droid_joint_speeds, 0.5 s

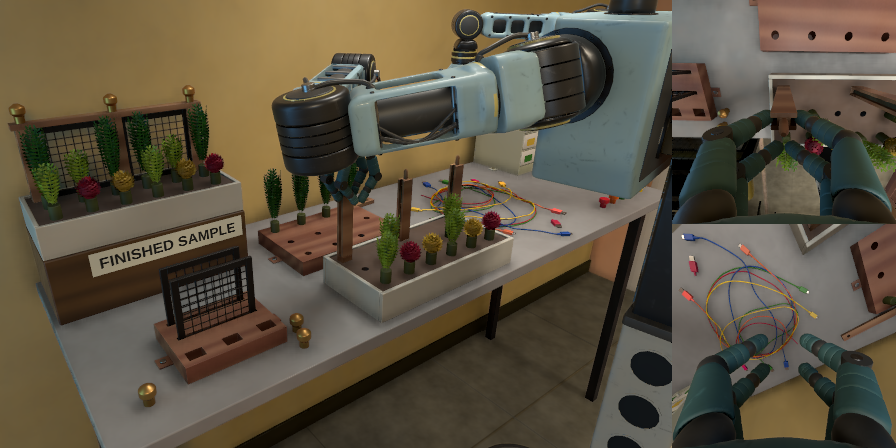R joints 97 61 -93 100 94 -92 -11, 483 -289 254, 0 0 -100, 64 77 0, 32, tips 19 -24 131, 19 24 131, -19 24 131, -19 -24 131. L joints 73 56 -75 120 -98 95 -38, 410 194 200, 0 0 -100, -17 -99 0, 18, tips 19 17 131, 19 -18 131, -19 -8 128, -19 9 128. Torso joints 758. Base. Camera -190 871 552, 63 -66 -41, -73 -69 0

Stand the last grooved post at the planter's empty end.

[0.00, 0.00, 0.00, -0.01, 0.00, 0.00, 0.00, 0.71, 0.000, 0.000, 0.000, 0.000, 0.000, 0.000, 0.000, 0.000, 0.000, 0.000, 0.000, 0.000, 0.04, 0.00, -0.09, -0.01, -0.01, -0.06, 0.00, 0.97, 0.000, -0.004, -0.003, 0.000, 0.005, -0.004, 0.000, 0.007, -0.002, 0.000, -0.007, -0.002, -0.002, 0.000, 0.000, 0.000]
